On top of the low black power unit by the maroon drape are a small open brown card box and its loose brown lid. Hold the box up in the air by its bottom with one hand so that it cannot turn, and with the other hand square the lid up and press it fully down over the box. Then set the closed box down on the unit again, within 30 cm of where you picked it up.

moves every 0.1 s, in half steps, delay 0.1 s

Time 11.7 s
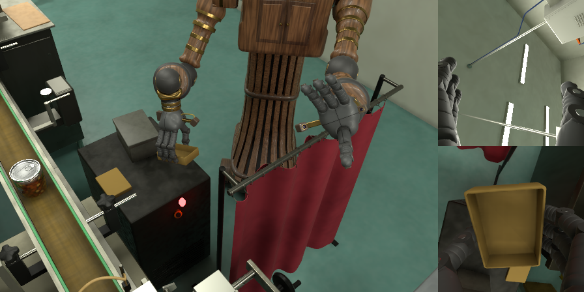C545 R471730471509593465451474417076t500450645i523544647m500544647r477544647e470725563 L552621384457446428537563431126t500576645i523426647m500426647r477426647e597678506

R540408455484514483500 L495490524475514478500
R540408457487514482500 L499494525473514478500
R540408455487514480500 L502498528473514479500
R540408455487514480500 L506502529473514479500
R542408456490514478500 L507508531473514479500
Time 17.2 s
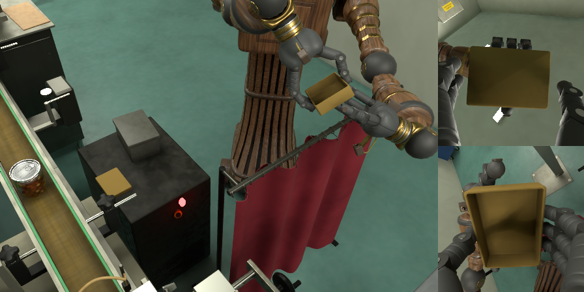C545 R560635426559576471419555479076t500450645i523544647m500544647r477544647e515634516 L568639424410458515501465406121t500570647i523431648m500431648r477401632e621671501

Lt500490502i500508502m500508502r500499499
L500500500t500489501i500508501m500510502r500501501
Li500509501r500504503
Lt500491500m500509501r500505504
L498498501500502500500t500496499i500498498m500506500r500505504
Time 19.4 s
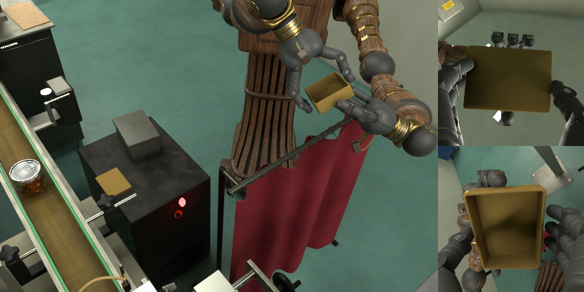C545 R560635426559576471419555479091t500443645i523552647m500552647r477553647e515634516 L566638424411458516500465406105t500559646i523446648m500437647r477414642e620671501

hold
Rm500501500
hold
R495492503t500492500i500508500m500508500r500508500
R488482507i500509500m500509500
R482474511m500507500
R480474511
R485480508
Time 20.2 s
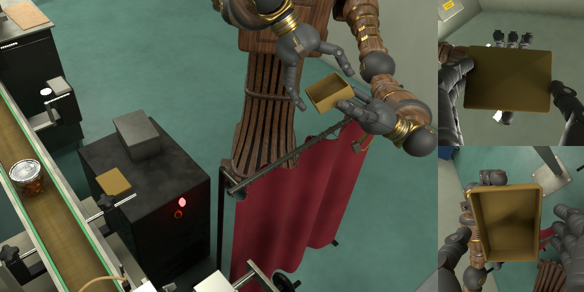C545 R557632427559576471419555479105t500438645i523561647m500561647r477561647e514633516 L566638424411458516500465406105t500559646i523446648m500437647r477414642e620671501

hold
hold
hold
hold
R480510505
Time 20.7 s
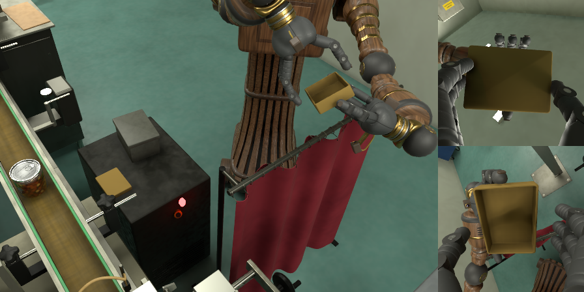C545 R556629428559576471419555479107t500437645i523562647m500561647r477561647e513632516 L566638424411458516500465406105t500559646i523446648m500437647r477414642e620671501

R457522506499498502500
R430536505495496503500
R410542503488494505500t500496500i500503500m500504500r500504500
R405550504483494508500t500491500i500509500m500509500r500509500
R408554507481494509500i500508500
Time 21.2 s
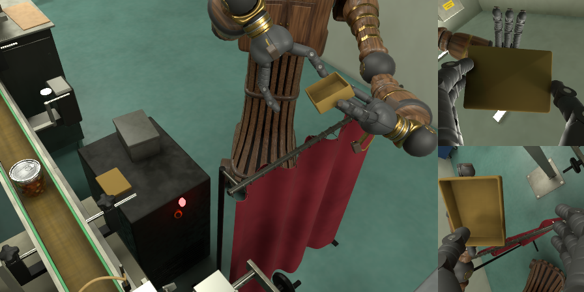C545 R542636428558576469418552475108t500436645i523562647m500562647r477562647e506645514 L566638424411458516500465406105t500559646i523446648m500437647r477414642e620671501

R414560510481494509500
R415562513482494511500
R418566516485494514500
R422570517487496515500
R425572520490496514500
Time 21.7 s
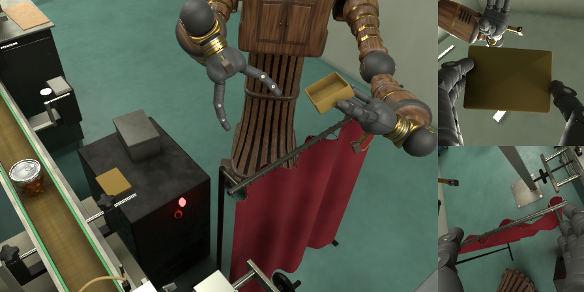C545 R518653431552575459415538462125t500428645i523571647m500571647r477571647e494669516 L566638424411458516500465406105t500559646i523446648m500437647r477414642e620671501

R427574522492494514500
R430574525493494517500
R431576528495496517500
R433576528497494518500
R435576531499494518500
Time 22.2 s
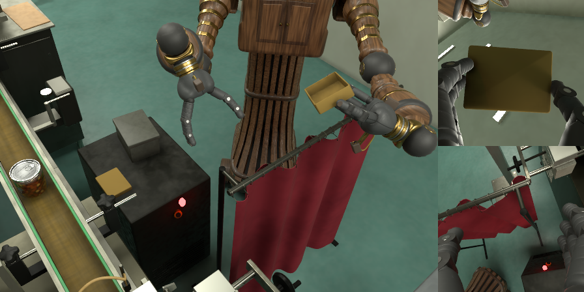C545 R497674437543578454413522456125t500428645i523571647m500571647r477571647e483688524 L566638424411458516500465406105t500559646i523446648m500437647r477414642e620671501

R437576531501494517500
R436578533503494518500
R438578534505494518500
R439576536506494516500
R437576538506494516500
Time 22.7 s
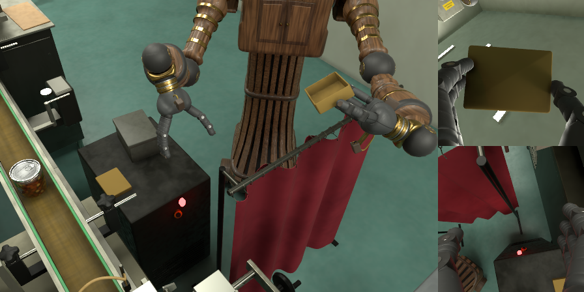C545 R479695445532585457413508451125t500428645i523571647m500571647r477571647e473701535 L566638424411458516500465406105t500559646i523446648m500437647r477413642e620671501

R437576538508492517500
R438574540510492515500
R438574540510494515500
R436574540511494514500
R436572540511494514500
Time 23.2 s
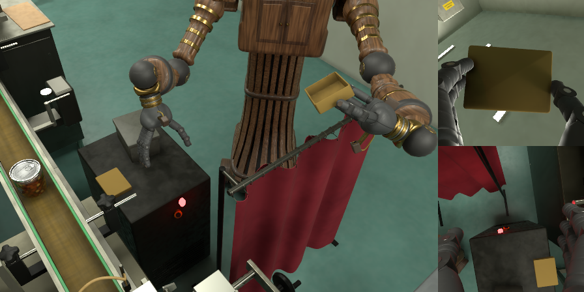C545 R462716456521592466416499445125t500428645i523571647m500571647r477571647e464709547 L566638424411458516500465406105t500559646i523446648m500437647r477413642e620671501

R436570542511494514500
R435570544513494512500
R433570543514496510500
R431568542514496510500
R431568542514496510500
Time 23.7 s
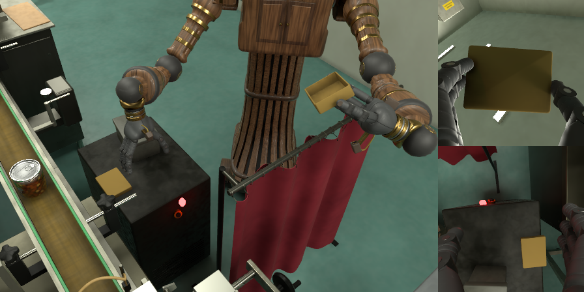C545 R444736467512597477420496440125t500428645i523571647m500571647r477571647e456712557 L566638424411458516500465406105t500559646i523446648m500437647r477413642e620671501

R431568542512496510500
R431566542512498508500
R431566542513498506500
R429566542510500507500
R430568540510500507500
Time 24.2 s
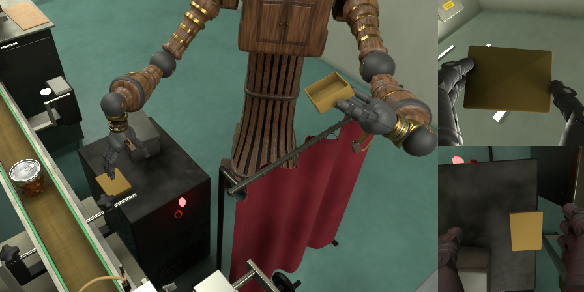C545 R424755479505599489422497437125t500428645i523571647m500571647r477571647e450712564 L566638424411458516500465406105t500559646i523446648m500437647r477413642e620671501

R432572541511500505500
R437572536509502505500
R445570530507502504500
R458564521506502502500
R474552511
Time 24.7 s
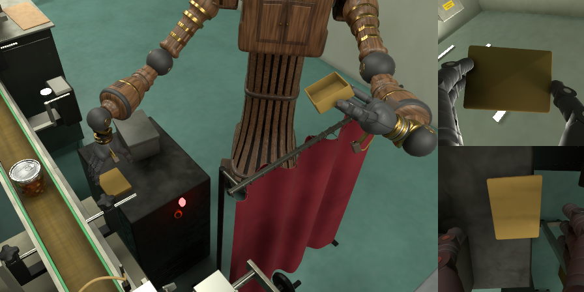C545 R406775489501600499422500438125t500428645i523571647m500570647r477571647e448710564 L566638424411458516500465406105t500559646i523446648m500437647r477413642e620671501

R486536504
R493518502
R498504499499500502500
hold
hold
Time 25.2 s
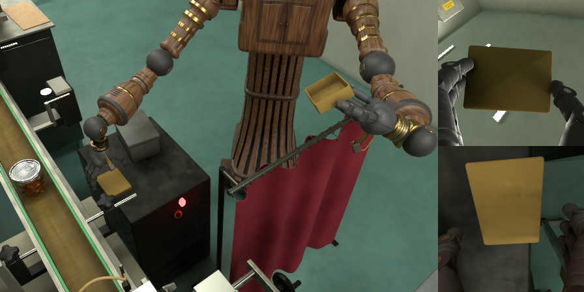C545 R402784490501600500421500438125t500428645i523571647m500570647r477571647e449708560 L566638424411458516500465406105t500559646i523446648m500437647r477413642e620671501

hold
R499504502
R497508503
R499508502
R499508502t500505500i500496500m500496500r500496500
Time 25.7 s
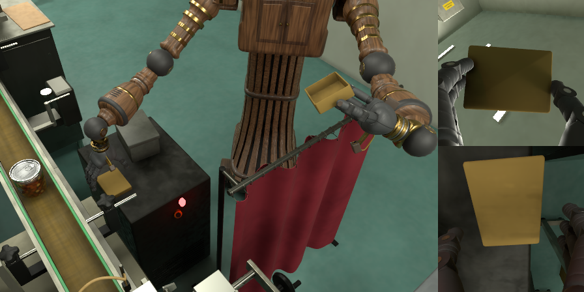C545 R402785490500600500421500438125t500428645i523571647m500570647r477571647e449708560 L566638424411458516500465406105t500559646i523446648m500437647r477413642e620671501

R499510502t500512500i500488500m500489500r500489500
R500510500499500502500t500512500m500489500r500489500
R500510500t500502501i500501500m500501500r500501500
R499510502t500503501i500501500m500501500r500501500
R499510502t500499499i500498499m500497499r500497499
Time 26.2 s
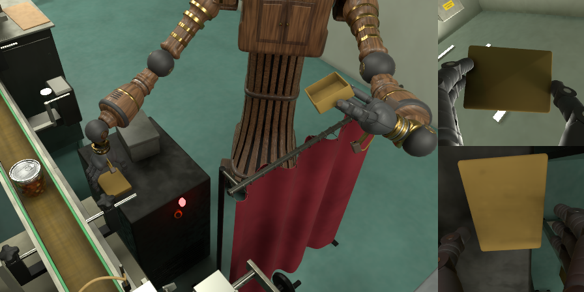C545 R402788491500600500421499438108t500437646i523563647m500563647r477563647e450708559 L566638424411458516500465406105t500559646i523446648m500437647r477413642e620671501

R500510500i500496500m500497500r500496500
Rt500502499i500496500m500497500r500496500 Lt500486502i500502500m500516502
Rt500502500i500499500r500500501
Rt500505501i500498500m500497500r500498500
Rt500503500i500496500m500496500r500496500
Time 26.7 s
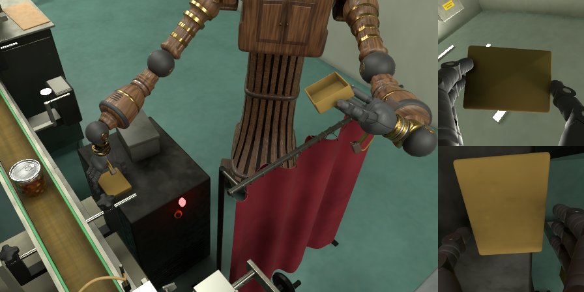C545 R402790491500600500421499438104t500438645i523559647m500560647r477559647e450708558 L566638424411458516500465406105t500559646i523445648m500437647r477413642e620671501

Rt500504500i500496500r500497500
Ri500496500m500496500r500497500
Rt500502500i500495500m500496500r500497500
Rt500502500i500495500m500496500
Rt500503500i500495500m500496500r500497500
Rt500503500i500495500m500496500r500496500
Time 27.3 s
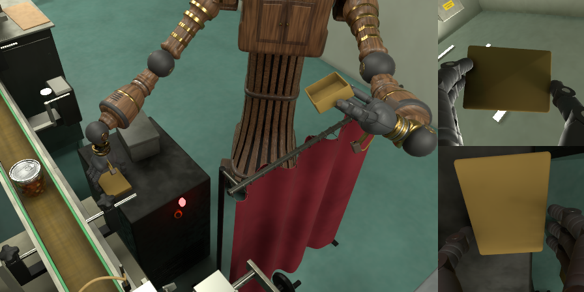C545 R402790491500600500421499438093t500443645i523552647m500554647r477554647e450708558 L566638424411458516500465406105t500559646i523445648m500436647r477413642e620671501

Rt500504500i500495500m500496500
Rt500499500i500501500m500496500r500496500
Ri500501500m500496500r500496500
Rm500501500r500496500
Rm500501500r500496500
Rt500503500m500500499r500501500
Rt500507500i500498500m500498500r500499500
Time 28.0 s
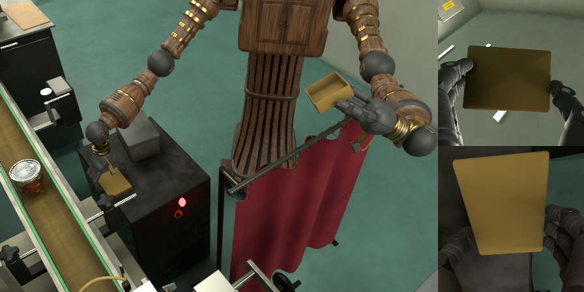C545 R402789491500600500421499438089t500443645i523550647m500550647r477549647e450708558 L566638424411458516500465406105t500559646i523445648m500436647r477413642e620671501

Rt500511500i500496500m500496500r500498500
Rt500512500i500495500m500495500r500495500
Rt500510500m500494500r500494500
Rt500510500i500494500m500493500r500493500
Rm500493500r500493500
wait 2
R504478501500504500500
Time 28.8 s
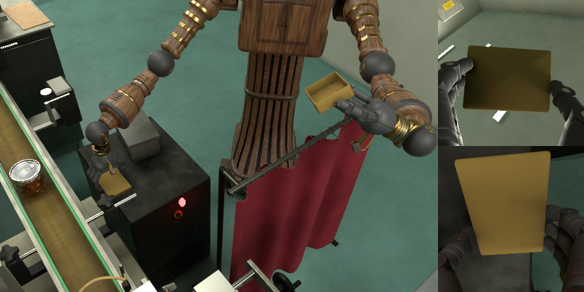C545 R402790491500600500421499438084t500446645i523549646m500549646r477549647e450708558 L566638424411458516500465406105t500559646i523445648m500436647r477413641e620671501

R508452500500506500500
R522426496498506499500
R538410490496508499500
R551408484494508498500
R557412477495506496500
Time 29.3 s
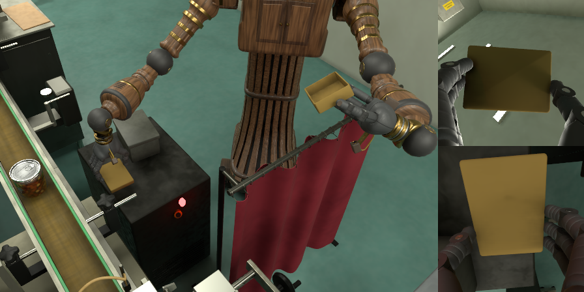C545 R407775489499600498418498442084t500446645i523549646m500548646r477548647e448711566 L566638425411458516500465406105t500559646i523445648m500436647r477413641e620671501

R560416472493506496500i500499500 Lt500487501i500503500m500518502
R563420469491506495500
R565422465491506495500
R565422463489506495500
R566424461487508494500
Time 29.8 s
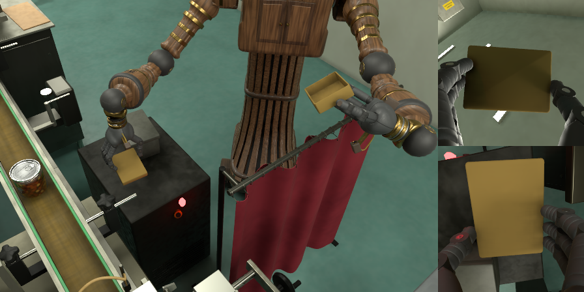C545 R425750481502599489415496448084t500447645i523545646m500549646r477549647e449713567 L566638425411458516500465406105t500559646i523445648m500436647r477413641e620671501

R562426458488508492500
R561426455486508490500
R561426455486508490500
R561426455486508490500
R559424455486508490500
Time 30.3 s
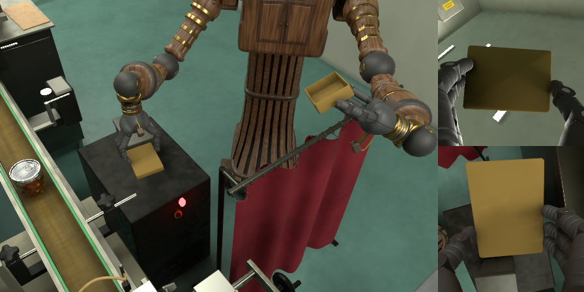C545 R443730469508597477411497455084t500447645i523545646m500549646r477549647e454712559 L566638424411458516500465406105t500559646i523445648m500436647r477413641e620671501

R560424453486508490500
R560426453487510488500
R558424452487508486500
R557424454487508486500
R559424457487508486500
